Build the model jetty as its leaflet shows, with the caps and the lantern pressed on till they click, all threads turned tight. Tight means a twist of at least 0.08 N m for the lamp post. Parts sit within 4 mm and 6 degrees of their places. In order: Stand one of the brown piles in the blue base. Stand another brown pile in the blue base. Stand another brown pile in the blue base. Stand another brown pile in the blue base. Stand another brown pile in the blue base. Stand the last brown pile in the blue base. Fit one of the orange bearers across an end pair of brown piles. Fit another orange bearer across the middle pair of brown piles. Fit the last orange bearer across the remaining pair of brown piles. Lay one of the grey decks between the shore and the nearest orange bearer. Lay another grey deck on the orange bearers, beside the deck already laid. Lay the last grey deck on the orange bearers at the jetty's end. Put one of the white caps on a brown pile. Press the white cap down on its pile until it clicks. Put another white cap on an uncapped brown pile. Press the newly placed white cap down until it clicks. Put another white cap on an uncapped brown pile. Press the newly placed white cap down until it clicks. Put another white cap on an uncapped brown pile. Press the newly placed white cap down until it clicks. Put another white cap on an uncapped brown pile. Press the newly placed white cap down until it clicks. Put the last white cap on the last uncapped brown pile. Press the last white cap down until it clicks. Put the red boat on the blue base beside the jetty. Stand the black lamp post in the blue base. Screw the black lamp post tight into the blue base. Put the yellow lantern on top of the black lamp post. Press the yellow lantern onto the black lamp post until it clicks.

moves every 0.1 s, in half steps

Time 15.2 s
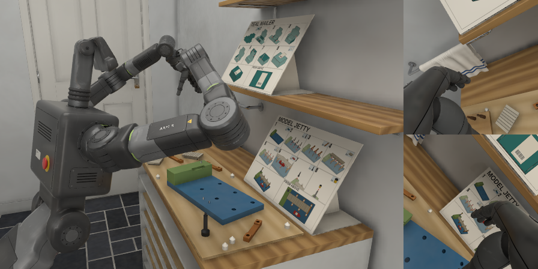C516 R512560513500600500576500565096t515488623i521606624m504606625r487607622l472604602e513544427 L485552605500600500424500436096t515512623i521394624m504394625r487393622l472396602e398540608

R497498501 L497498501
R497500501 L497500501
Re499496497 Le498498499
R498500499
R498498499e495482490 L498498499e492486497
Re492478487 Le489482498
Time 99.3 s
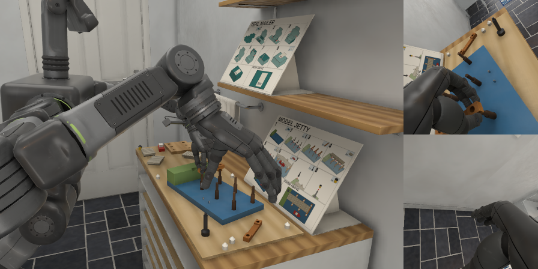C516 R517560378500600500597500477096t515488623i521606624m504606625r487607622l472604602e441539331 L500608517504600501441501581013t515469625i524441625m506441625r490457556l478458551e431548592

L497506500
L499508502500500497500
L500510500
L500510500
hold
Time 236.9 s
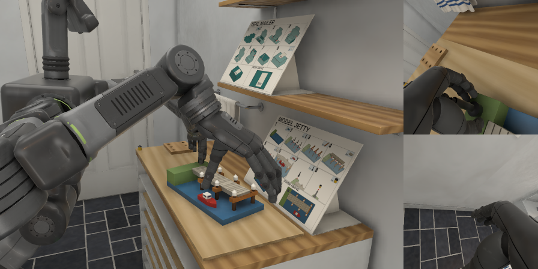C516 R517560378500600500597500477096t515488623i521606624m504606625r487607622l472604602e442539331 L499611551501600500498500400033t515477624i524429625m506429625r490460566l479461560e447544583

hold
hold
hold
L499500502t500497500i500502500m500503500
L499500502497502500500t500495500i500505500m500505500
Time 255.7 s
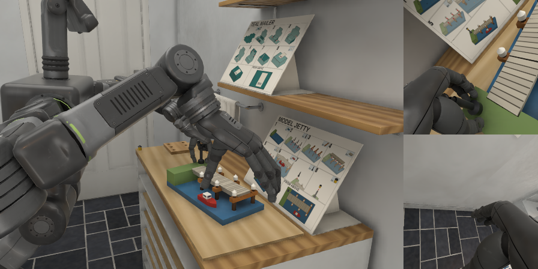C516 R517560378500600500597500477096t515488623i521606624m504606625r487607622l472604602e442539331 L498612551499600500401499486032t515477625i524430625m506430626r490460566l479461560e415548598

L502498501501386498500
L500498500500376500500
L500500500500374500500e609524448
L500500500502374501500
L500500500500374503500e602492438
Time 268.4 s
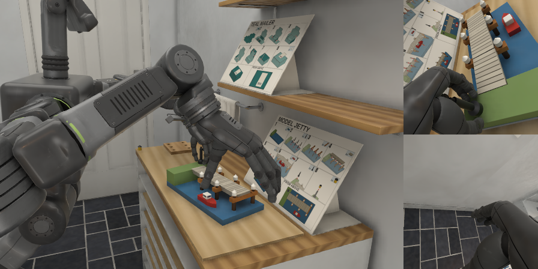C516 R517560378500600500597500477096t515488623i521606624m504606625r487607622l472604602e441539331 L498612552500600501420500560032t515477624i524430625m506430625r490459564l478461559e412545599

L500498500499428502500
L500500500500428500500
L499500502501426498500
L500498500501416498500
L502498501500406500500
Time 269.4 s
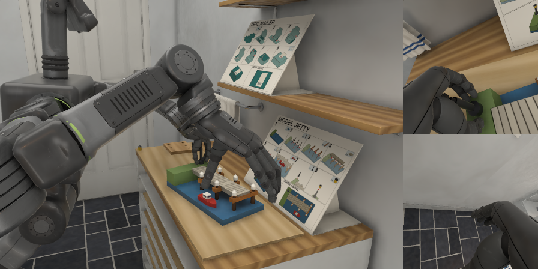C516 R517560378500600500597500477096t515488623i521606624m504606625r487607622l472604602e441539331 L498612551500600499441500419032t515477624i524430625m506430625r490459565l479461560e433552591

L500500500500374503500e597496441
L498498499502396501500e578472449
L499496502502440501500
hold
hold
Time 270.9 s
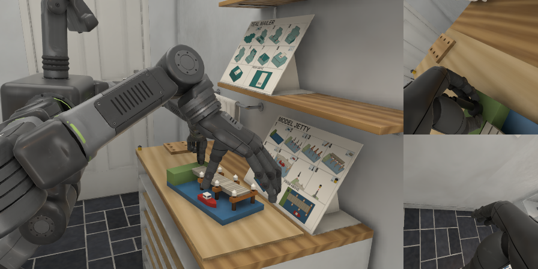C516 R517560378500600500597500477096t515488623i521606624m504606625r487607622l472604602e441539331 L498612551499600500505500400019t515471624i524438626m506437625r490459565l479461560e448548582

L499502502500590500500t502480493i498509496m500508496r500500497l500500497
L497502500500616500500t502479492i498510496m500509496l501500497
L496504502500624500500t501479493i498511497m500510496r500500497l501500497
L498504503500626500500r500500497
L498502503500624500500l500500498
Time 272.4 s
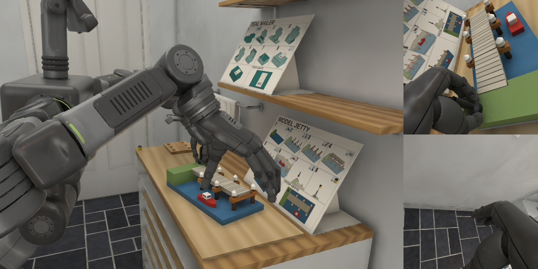C516 R517560378500600500597500477096t515488623i521606624m504606625r487607622l472604602e441539331 L498612551501600500425500567016t517469624i523439625m507438625r490458557l478459552e414541599

L499504502502586501500e540552488
L499504502500600503500
L500504500500612503500
L500504500500620503500
L498504499500626503500t495479493i499511496m499508497e608510450
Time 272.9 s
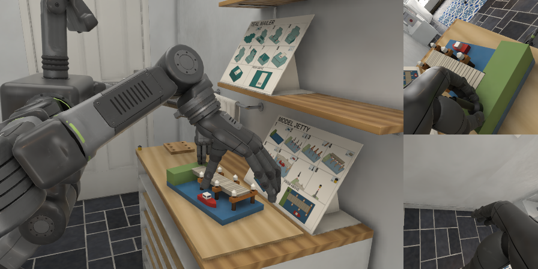C516 R517560378500600500597500477096t515488623i521606624m504606625r487607622l472604602e441539331 L498612552502600500499500600016t520469624i523437626m506439624r490457556l478458551e428550593

L497504500500626503500
L494504501500590503500t493479493m500504498
hold
L493504502502512501500t490480492
L493504502502504501500
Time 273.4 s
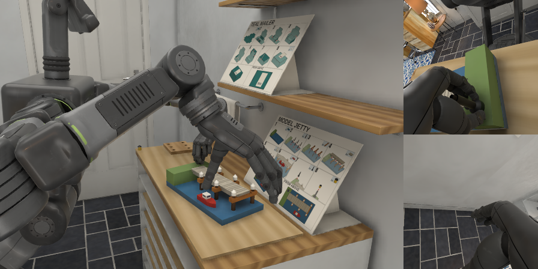C516 R517560378500600500597500477096t515488623i521606624m504606625r487607622l472604602e442539331 L499612551501600499556500583014t522468624i524436626m505442624r490457556l478458551e442551586

Lt488480492
hold
Lt492488496i499508498m500501499
L494502501t499498500i500501500m500501500
Lt500501500i500499500m500499500
L494502501t500502500i500498500m500498500
Lt499502500i500498500m500497500
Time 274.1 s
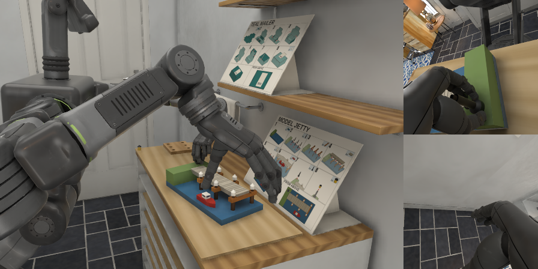C516 R517560378500600500597500477096t515488623i521606624m504606625r487607622l472604602e442539331 L499612551501600499557500582017t523470624i524435625m505441624r490457556l478458551e443551585

L494500501t499502500i500497500m500496500
L494490501t497507500i500491500m500489501r500501502l500501502
L496474502t494514500i500485500m501481501r500501504l501502503
L499446502t494511500i500489500m501484501r500503505l501503504
L498410499i500496500m501492501r500501506l501501505e496460505
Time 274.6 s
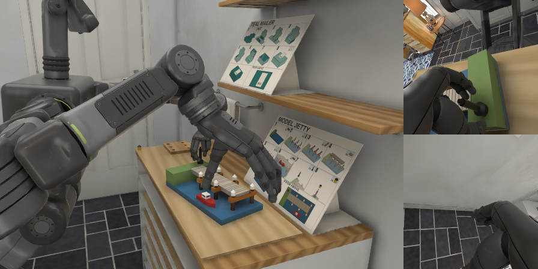C516 R517560378500600500597500477096t515488623i521606624m504606625r487607622l472604602e442539331 L498606552500600500557500582046t517483624i524421625m506422625r490460560l479461555e442549586

L489396511500490500500r500500504e480452515
L462420542500468500500t499500500i500502500r500500504l500500503
L432460574500446500500r500500502
L415494596500432500500r500500502l500500502
L410510602499428502500
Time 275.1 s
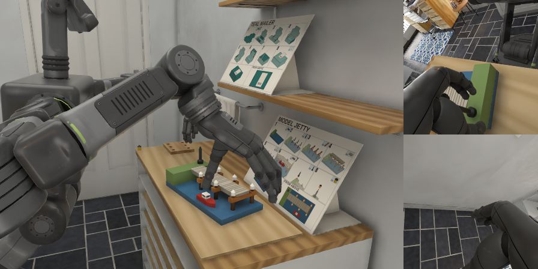C516 R517560378500600500597500477096t515488623i521606624m504606625r487607622l472604602e441539331 L486593566501600500523500597045t516483624i524423625m506423626r490459565l478461559e423543596

L409518604499424502500r500500501
L407520603500424500500
L407522603500422500500
L408526601500424500500
L410528602500424500500
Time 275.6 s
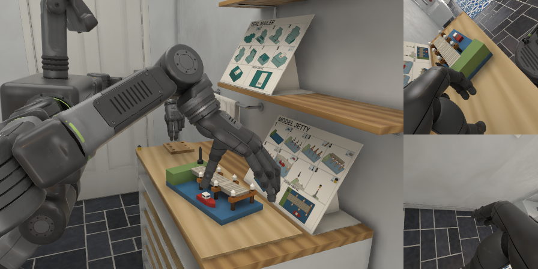C516 R517559378500600500597500477096t515488623i521606624m504606625r487607622l472604602e441539331 L463599591500600500460500591045t516483624i524423625m506423626r490460566l478461560e386543600

L409532604500424500500e376494474
L410534605500424500500
L412536603500424500500
L413538602502426501500
L411542601502424501500
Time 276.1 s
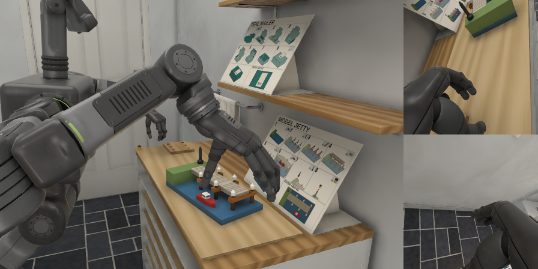C516 R517559379500600500597500477096t515488623i521606624m504606625r487607622l472604602e441539331 L441608617500600500412500548045t516483624i524423625m506423626r490460566l478461560e361541593

L411546601500424500500
L415544599500426500500
L418544596502430501500
L426540585502438501500
L446530562502454501500
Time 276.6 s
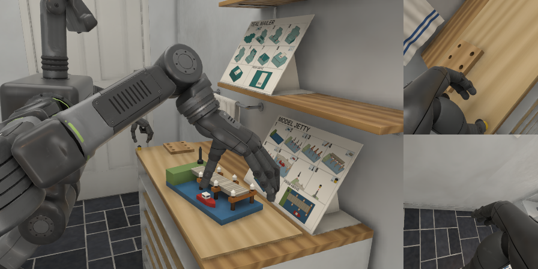C516 R517559379500600500597500477096t515488623i521606624m504606625r487607622l472604602e441539331 L420619640500600500400500491045t516483624i524423625m506423626r490460566l478461560e351540587

L470516538503472500500
L488506516502486501500
hold
hold
hold
hold
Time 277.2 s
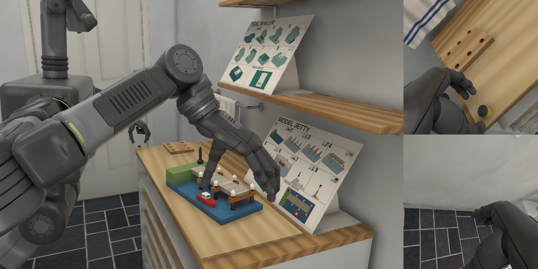C516 R517559379500600500597500477096t515488623i521606624m504606625r487607622l472604602e442539331 L417620643500600500402500482045t516483624i524423625m506423626r490460566l478461560e350540587

L503500500
L501506498t499496500i500505500m500505500
L500524497t499495500
L497540498i500505500m500506500
L498542499t500496500i500505500m500506500
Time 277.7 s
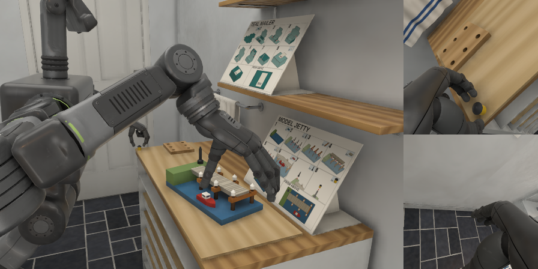C516 R517559379500600500597500477096t515488623i521606624m504606625r487607622l472604602e442539331 L417626643500600500402500482036t515479624i524428625m506428626r490460566l478461560e351541587

L498532499t500496500i500505500m500506500
L501516498t500496500i500505500m500506500
Lt500496500i500505500m500506500
Lt500496500i500505500m500506500
Lt500496500i500505500m500506500
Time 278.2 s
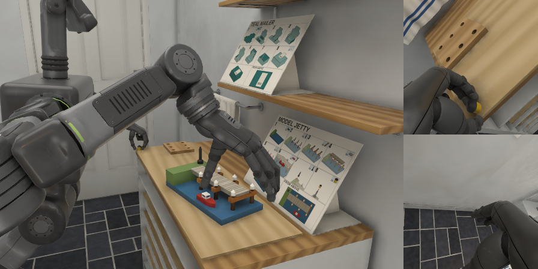C516 R517559379500600500597500477096t515488623i521606624m504606625r487607622l472604602e442539331 L417629643500600500402500482021t515473624i524436626m506438626r490460566l478461560e352543588

Lt500496500i500505500m500506500
Lt500495500i500505500m500506500
Lt500495500i500506500m500506500
Lt500495500i500506500m500506500
Lt500498499i500502499m500502499
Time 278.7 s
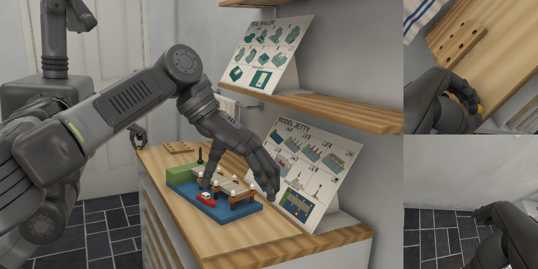C516 R517559379500600500597500477096t515488623i521606624m504606625r487607622l472604602e442539331 L417629643500600500402500482012t515470625i524442626m506444627r490460566l478461560e352543588

L500494497t501491497i499503498m500504497r500500499l500500499
L501480498t502485495i499505497m500506496r500500497l501500497
L513462487500504500500t502482494i498507497m500507496
L535450461500508500500t501484495r500500497
L559448434500512500500i498508498r500500497l501500498
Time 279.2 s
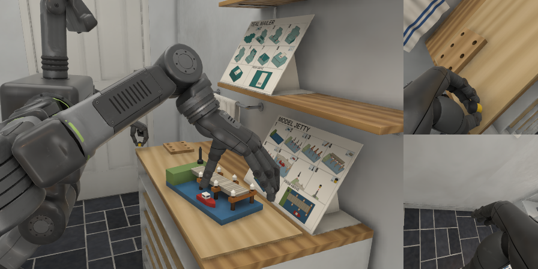C516 R517559379500600500597500477096t515488623i521606624m504606625r487607622l472604602e442539331 L421622638500600500401500486009t515468624i523442625m507445625r490460563l479461557e350540587

L575446417500516500500l500500498
L581448409500518500500r500500497l500500498
L583450407500518500500i499508497r500500497l500500498
L583452407498518499500
L584452408498518499500r500499497l500499498e521486512
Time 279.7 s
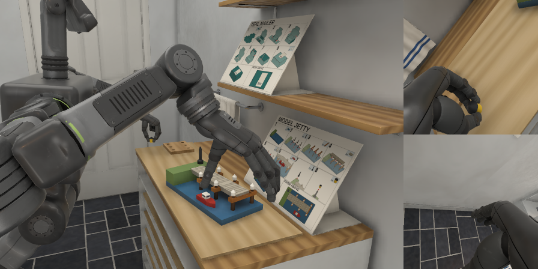C516 R517559379500600500597500477096t515488623i521606624m504606625r487607622l472604602e442539331 L438611618500600501400500499009t515468624i524442625m507445625r490460559l479460554e352532587

L585454407500518500500e526494515
L587456405500518500500
L585460404499518502500r499499499l500499499
L584462406497518500500
L585464404498518499500
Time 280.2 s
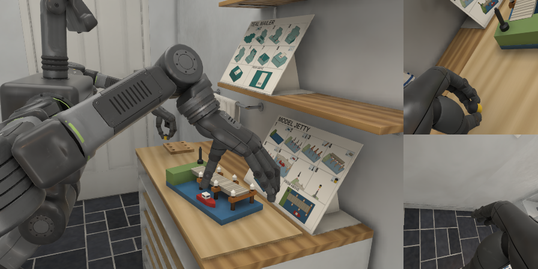C516 R517559378500600500597500477096t515488623i521606624m504606625r487607622l472604602e441539331 L459601595500600500401500515009t515468624i524442625m507445625r490458557l478459552e361532592

L585466404500518500500t502485495r500499499l500499499
L585468404500518500500
L588472404498518499500
L588474404498518499500
L586474402500518500500
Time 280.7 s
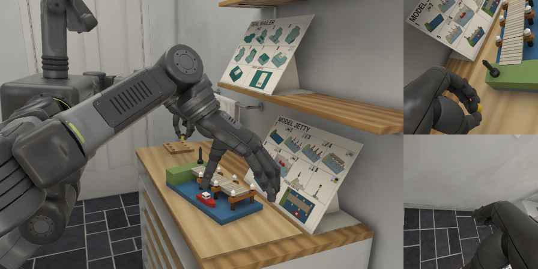C516 R517560378500600500597500477096t515488623i521606624m504606625r487607622l472604602e441539331 L482593569500600500405500531009t515468624i524442625m507445625r490458556l478458551e382541599

L584476406500518500500
L581482409500518500500e617538500
L565494426500514500500
L539514454500510500500
L512526484
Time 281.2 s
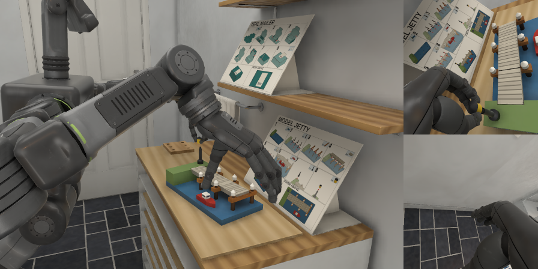C516 R517560378500600500597500477096t515488623i521606624m504606625r487607622l472604602e441539331 L497592551499600500409499542009t515468624i524442625m507445625r490458556l478458551e407550599

L500520500
hold
L499500502
hold
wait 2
L502500504
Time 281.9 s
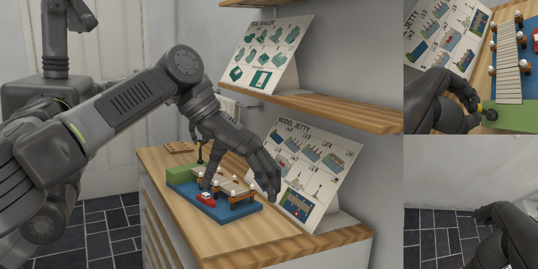C516 R517560378500600500597500477096t515488623i521606624m504606625r487607622l472604602e441539331 L497594551500600500409500542009t515468624i524442625m507445625r490458556l478458551e407551599

L503502505
hold
L502500501
hold
hold
L500498500500500503500
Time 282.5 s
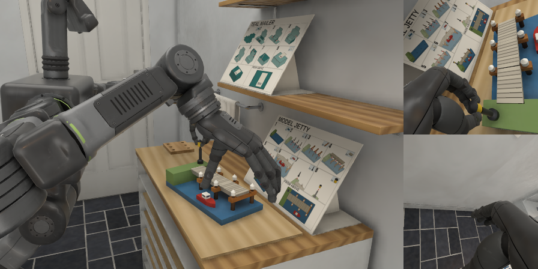C516 R517560378500600500597500477096t515488623i521606624m504606625r487607622l472604602e441539331 L498594552500600500409500542009t515468624i524442625m507445625r490458556l478458551e408551599

L500500500
L500506500
L499512502
L499512502
L499510502
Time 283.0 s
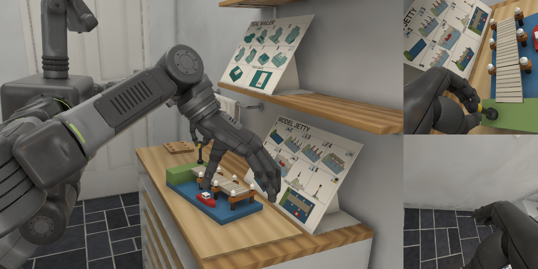C516 R517560378500600500597500477096t515488623i521606624m504606625r487607622l472604602e441539331 L498596552499600500409499542009t515467624i524442625m507445625r490458556l478458551e408551599

hold
hold
hold
hold
Lt501493498i499505498m500503499
Lt500501500i500501500m500501500
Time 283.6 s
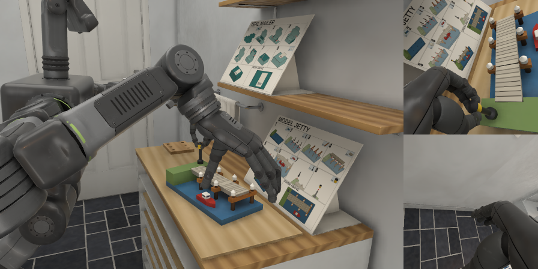C516 R517560378500600500597500477096t515488623i521606624m504606625r487607622l472604602e441539331 L498597552498600500409498542009t515467624i524442625m507445625r490458556l478458551e408552599

L500496500i500499500m500499500
Lt500502500i500498500m500499500
Lt500502500i500498500m500498500
L498494499t500502500i500497500m500497500
L498466499t500508500i499491500m500487499r500500503l501502502
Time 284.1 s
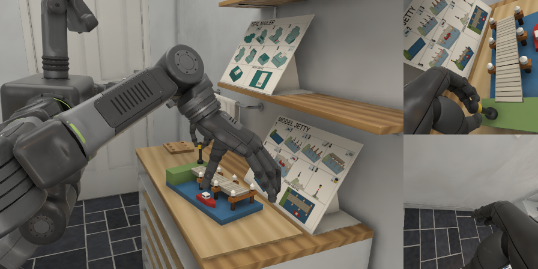C516 R517560378500600500597500477096t515488623i521606624m504606625r487607622l472604602e441539331 L498596552498600500409498542015t515470624i525439626m507442626r490458556l478458551e408552599

L501440498t500513501i499486500m499479499r500501504l500501503
L512448494t500511500r500502507l501502506
L523478487t500506500m500492500l500501503
L531498483500500500500m500500501r500500504l501502503
L531504483r500500502l501501503
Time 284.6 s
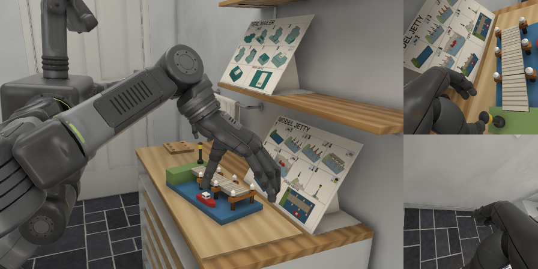C516 R517560378500600500597500477096t515488623i521606624m504606625r487607622l472604602e441539331 L501588550499600500409499542043t515482624i524425626m506423625r490460563l478460556e413551598

L520506490r500500502
L508510496m500501500r500500502l500500502
L500518500r500500502l500500501
L497526500
L497526500
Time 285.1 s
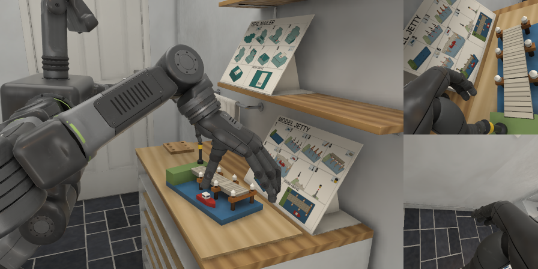C516 R517560378500600500597500477096t515488623i521606624m504606625r487607622l472604602e441539331 L504591549499600500409499542043t515483624i524425626m506425626r490459566l479461559e416553597

L499530502500500500500
L499532502t501498501
L500528503
L500514503
L500500503t503498502
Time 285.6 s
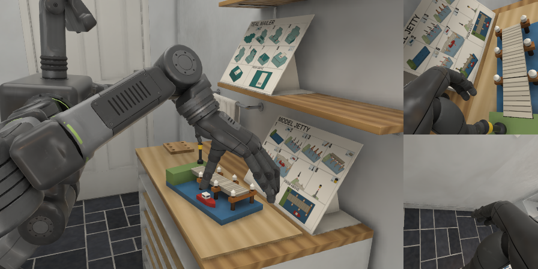C516 R517560378500600500597500477096t515488623i521606624m504606625r487607622l472604602e442539331 L504591548498600501409498542043t513483624i524425626m506425625r490459566l479461559e417553597

L500482503t503498501
L500468503t503498501
L499472502t501499500
L497486500
Lt499501499
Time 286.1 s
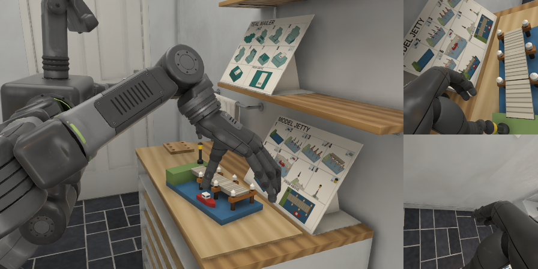C516 R517560378500600500597500477096t515488623i521606624m504606625r487607622l472604602e442539331 L504587549499600501409499542041t516481625i524425626m506425625r490459566l479461559e416552597

hold
hold
hold
L497484500
L492468501500502500500e495484503
L461458508498510499500
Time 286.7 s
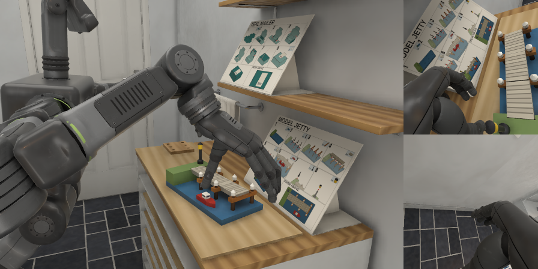C516 R517560378500600500597500477096t515488623i521606624m504606625r487607622l472604602e441539331 L504584549499600500410499543042t515482624i524425626m506425625r490459566l479461559e416551598

L425460515500518500500
L393464523500524500500
L380470523500528500500
L375480524498530499500
L372488524499532502500
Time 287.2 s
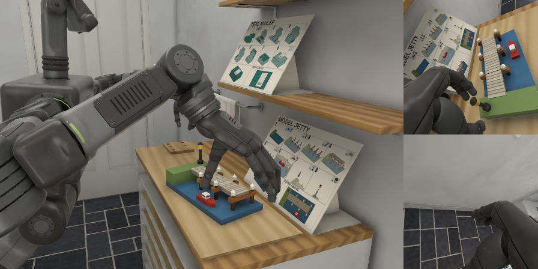C516 R517560378500600500597500477096t515488623i521606624m504606625r487607622l472604602e441539331 L479576553500600500420500559042t515482624i524425626m506425625r490459566l479461559e392543600

L373498525499532502500
L378506524499532502500e374464470
L380514523499530502500e377466460
L393518520499528502500e396474457
L418518517499522502500e424484464
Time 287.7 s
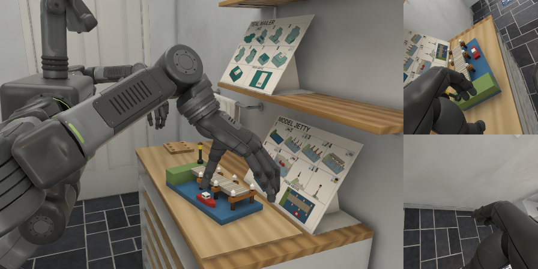C516 R517560378500600500597500477096t515488623i521606624m504606625r487607622l472604602e441539331 L450578559500600500437500578042t515482624i524425626m506425625r490459566l479461559e362535593

L449512511500514500500e454490474
L475506506
hold
hold
L503500500499500502500
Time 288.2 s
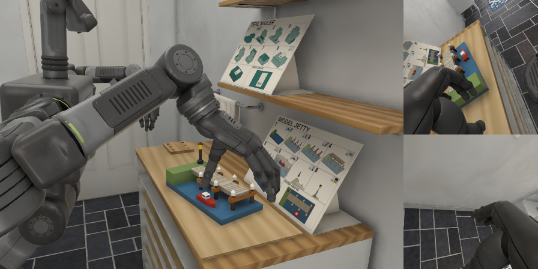C516 R517560378500600500597500477096t515488623i521606624m504606625r487607622l472604602e442539331 L443580560501600500442500582042t515482624i524425626m506425625r490459566l479461559e355533589

hold
hold
hold
hold
hold
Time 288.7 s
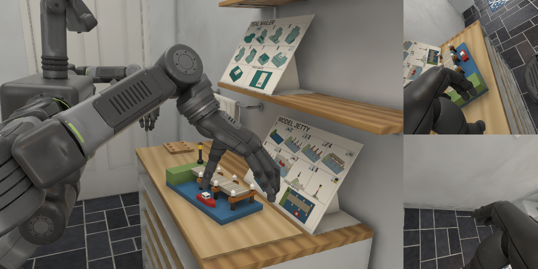C516 R517559378500600500597500477096t515488623i521606624m504606625r487607622l472604602e441539331 L443580560500600500442500582042t515482624i524425626m506425625r490459566l479461559e355533589

hold
hold
L502498501
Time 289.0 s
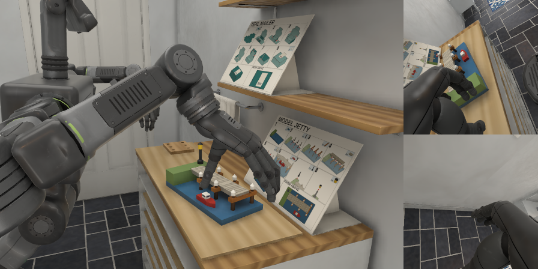C516 R517559378500600500597500477096t515488623i521606624m504606625r487607622l472604602e441539331 L443580560500600500442500582042t515482624i524425626m506425625r490459566l479461559e355533589

done
